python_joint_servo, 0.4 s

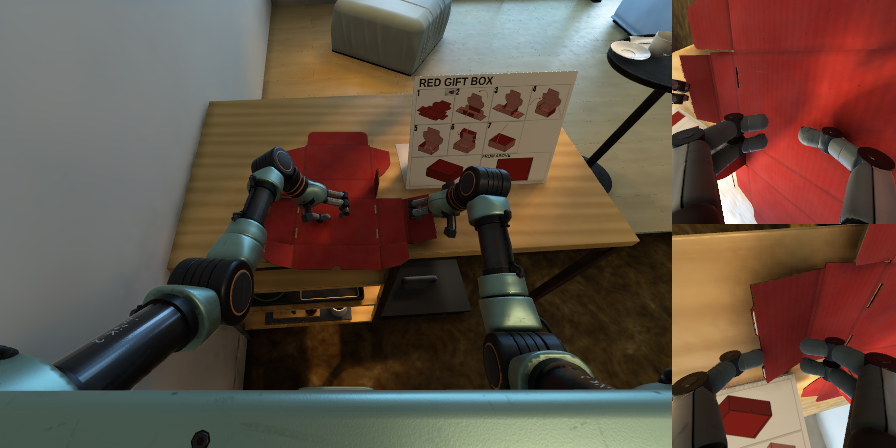R joints 16 7 86 19 -82 -92, 582 -239 859, 34 21 -92, -6 98 20, 35, tips 0 -29 131, 12 23 130, -12 24 131. L joints 37 -10 46 28 -81 -89, 587 -4 845, 0 -59 -81, 1 81 -59, 29, tips 0 23 128, 12 -23 131, -12 -24 131. Torso joints 784. Base. Head 0 57. Camera 117 -4 1533, 54 0 -84, 0 -100 0
right.servo_j([0.287, 0.127, 1.493, 0.337, -1.432, -1.598])
right.gripper.move(0.035)
right.move_thumb(0.000, -0.029, 0.131)
right.move_index(0.012, 0.023, 0.130)
right.move_middle(-0.012, 0.024, 0.131)
left.servo_j([0.642, -0.180, 0.802, 0.497, -1.407, -1.551])
left.gripper.move(0.029)
left.move_thumb(0.000, 0.023, 0.128)
left.move_index(0.012, -0.023, 0.131)
left.move_middle(-0.012, -0.024, 0.131)
torso.move(0.784)
base.move(0.000, 0.000, 0.000)
head.move(-0.002, 0.999)

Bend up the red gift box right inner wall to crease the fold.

right.servo_j([0.309, 0.082, 1.530, 0.341, -1.492, -1.579])
right.gripper.move(0.026)
right.move_thumb(0.000, -0.019, 0.127)
right.move_index(0.012, 0.024, 0.130)
right.move_middle(-0.012, 0.023, 0.131)
left.servo_j([0.662, -0.163, 0.721, 0.549, -1.369, -1.602])
left.gripper.move(0.040)
left.move_thumb(0.000, 0.033, 0.132)
torso.move(0.783)
